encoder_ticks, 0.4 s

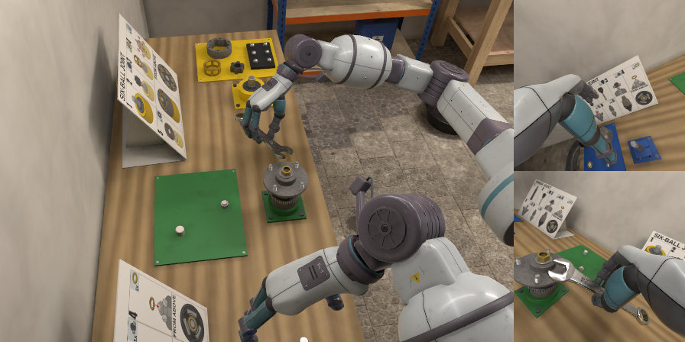R joints -14 70 69 101 105 -67 -15, 551 -675 937, 13 26 -96, 97 15 17, 20, tips 21 37 153, 30 77 154, 6 77 155. L joints 149 25 -79 103 79 -98 76, 706 -56 1178, 0 0 -100, -100 0 0, 119, tips 21 14 152, 30 -130 154, 6 -130 154. Torso joints 281. Base. Camera 857 223 1876, -20 -62 -76, -96 30 1
1885,2839,2831,3196,3248,1290,1877,20,21,37,153,30,77,154,6,77,155,3747,2331,1153,3215,2946,934,2909,119,21,14,152,30,-130,154,6,-130,154,281,0,0,2048

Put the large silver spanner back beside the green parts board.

1871,2884,2858,3226,3161,1258,1923,5,24,62,145,29,61,149,6,69,151,3747,2332,1153,3215,2946,934,2910,119,21,14,152,30,-130,154,6,-130,154,281,0,0,2048
